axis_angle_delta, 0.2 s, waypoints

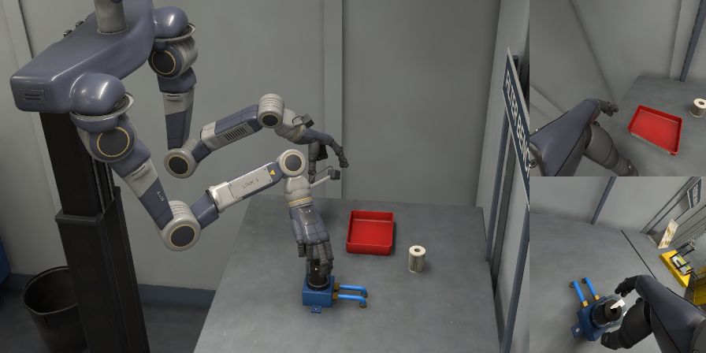R 485 -59 965, 0 0 -100, 54 -84 0, 74, tips 15 3 125, 24 90 126, 6 93 125, -10 40 66, -21 39 60. L 471 233 1036, 28 -22 -93, -62 -78 0, 96, tips 15 12 123, 24 -105 124, 6 -106 125, -10 -40 66, -22 -39 60. Base. Camera 700 -1375 2014, -21 83 -52, 98 21 -5

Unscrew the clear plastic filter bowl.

right position: 0.1 0.0 -1.8; rotation: 0.00 0.00 -1.00 7.7; gripper: 6.8; thumb: 0.0 0.3 0.0; index: 0.0 0.0 0.0; middle: 0.0 -0.2 0.0; ring: 0.0 0.0 0.0; little: 0.0 0.0 0.0
left position: 0.0 0.0 0.0; thumb: 0.0 0.0 0.0; index: -0.1 0.0 0.0; ring: 0.0 0.0 0.0; little: 0.0 0.0 0.0
base: 0.0 0.0 0.0
